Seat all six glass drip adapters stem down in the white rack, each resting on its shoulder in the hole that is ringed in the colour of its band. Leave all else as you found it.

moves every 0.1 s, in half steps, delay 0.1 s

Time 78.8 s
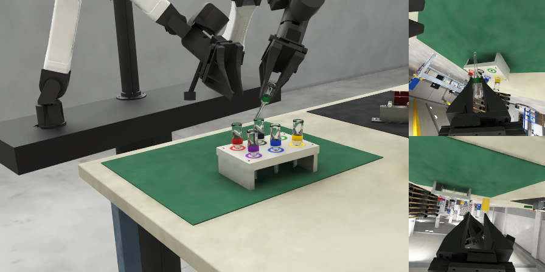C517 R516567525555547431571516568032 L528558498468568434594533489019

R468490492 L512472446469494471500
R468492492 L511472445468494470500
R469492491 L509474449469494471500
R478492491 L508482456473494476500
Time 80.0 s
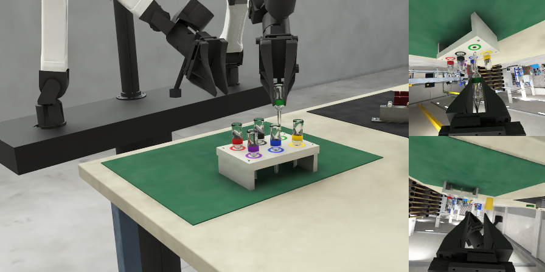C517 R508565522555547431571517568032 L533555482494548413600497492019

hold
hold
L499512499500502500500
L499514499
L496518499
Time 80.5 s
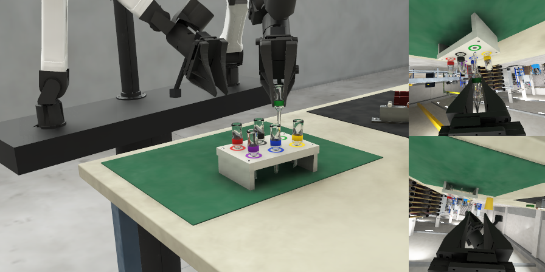C517 R508565522555547431571517568032 L533556482494548413600497492019

L497520500497500500500
L497522500
L503522503
L497516503497500500500
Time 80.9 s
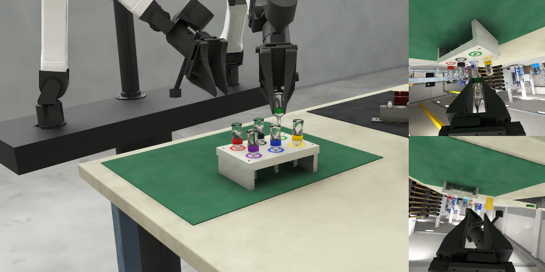C517 R508565522555547431571517568032 L533559482494547412600497492019

L496516501
L500516503497500500500
L501508501497500500500
hold
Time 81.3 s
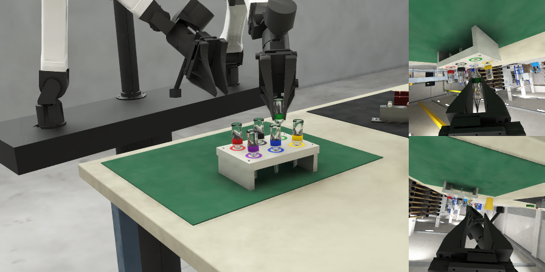C517 R508565522555547431571517568032 L532562482495546411600496492019

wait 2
L497504500
L497510500
L501520499501500501500
L501532499
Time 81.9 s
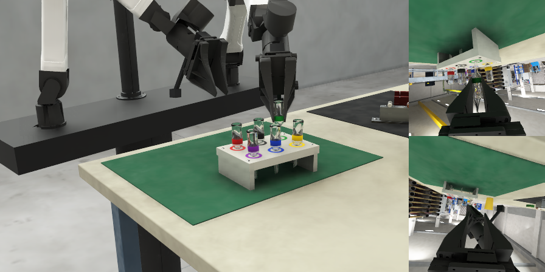C517 R508565522555547431571517568032 L532563482495546411600496492019

L496538499
L497538500503500500500
L500530500
L501522501
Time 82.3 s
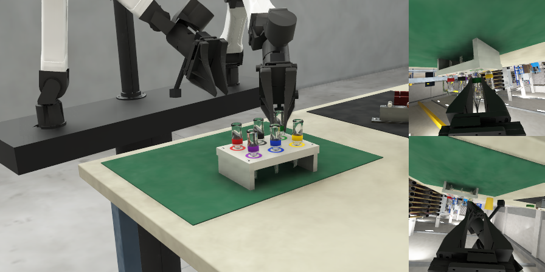C517 R508565522555547431571517568032 L532569482495546412600497492019

L500518503
hold
hold
L500518503501500501515
hold
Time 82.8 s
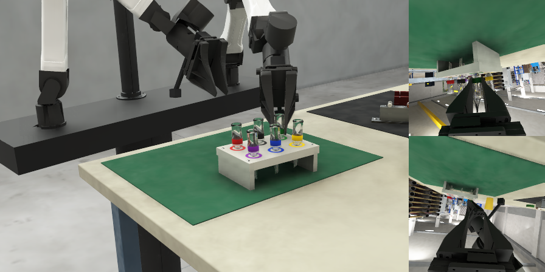C517 R508565522555547431571517568032 L533570481495546411600497492019

L494518503503500500500
L497516503
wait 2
L501506510
L504494518
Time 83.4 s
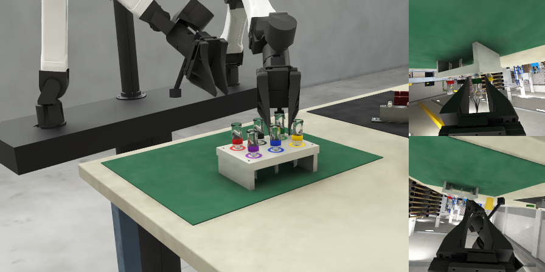C517 R508565522555547431571517568032 L533570481495546411600497493034

L504472535
L509444547503502500500
L512420558
L512408564
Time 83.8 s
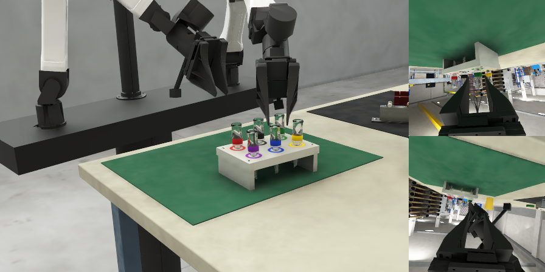C517 R508565522555547431571517568032 L534564489494548413600497492034

L509410569
L506422567
L502444554
L501466538503500500500
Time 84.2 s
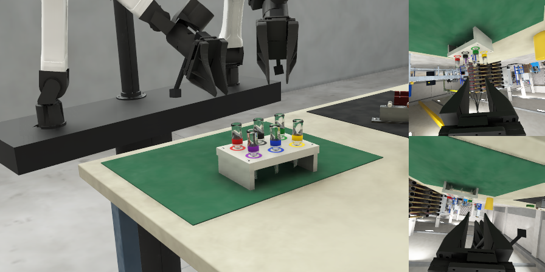C517 R508565522555547431571517568032 L535548500494547412600497492034

L501484521
hold
hold
hold
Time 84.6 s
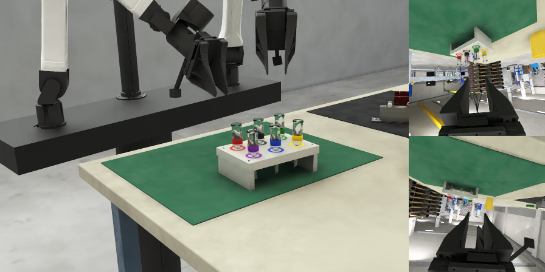C517 R508565522555547431571517568032 L535544504494548412600497492034

hold
hold
hold
hold
